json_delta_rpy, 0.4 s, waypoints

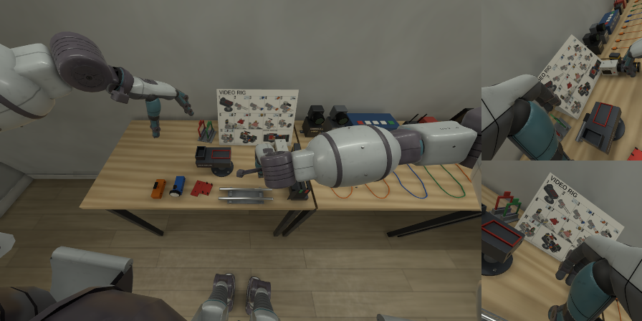R 479 -19 162, 13 1 -99, 99 10 13, 47, tips 22 24 153, 34 91 155, 9 92 154. L 498 303 348, 2 0 -100, -87 50 -2, 119, tips 21 14 152, 30 -130 154, 6 -130 154. Base. Head 8 54. Camera 101 10 718, 58 8 -81, 14 -99 0

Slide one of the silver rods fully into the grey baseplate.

{"right": {"position": {"x": -72.7, "y": 36.0, "z": -61.4}, "rotation": {"roll": 0.4, "pitch": -2.2, "yaw": 1.8}, "grip": 0.32, "thumb": {"thumb_x": 0.0, "thumb_y": 4.0, "thumb_z": -0.5}, "index": {"index_x": 0.0, "index_y": -3.4, "index_z": -0.5}, "middle": {"middle_x": 0.0, "middle_y": -3.7, "middle_z": -0.5}}, "left": {"position": {"x": 0.2, "y": 0.4, "z": -0.3}, "rotation": {"roll": -0.1, "pitch": 0.1, "yaw": 0.0}}, "base": {"forward": -0.1, "left": -0.2, "turn_left": 0.0}}
